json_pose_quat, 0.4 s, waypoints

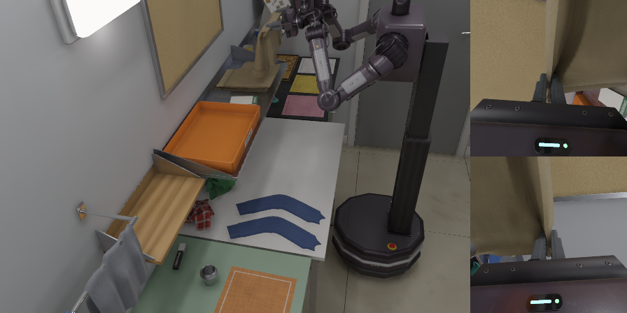R 601 -83 668, 98 0 -22, 22 0 98, 7. L 602 110 667, 98 1 -21, -21 0 -98, 7. Base. Camera 156 1899 1324, 28 -75 -59, -95 -29 -8
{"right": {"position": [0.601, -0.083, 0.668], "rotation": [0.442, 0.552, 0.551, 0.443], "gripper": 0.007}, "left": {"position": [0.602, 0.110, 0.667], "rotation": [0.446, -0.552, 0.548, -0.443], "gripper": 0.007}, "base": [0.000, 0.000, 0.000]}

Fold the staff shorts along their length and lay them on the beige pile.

{"right": {"position": [0.668, -0.082, 0.659], "rotation": [0.443, 0.551, 0.550, 0.444]}, "left": {"position": [0.668, 0.111, 0.658], "rotation": [0.447, -0.552, 0.546, -0.445], "gripper": 0.006}, "base": [0.000, 0.000, 0.001]}
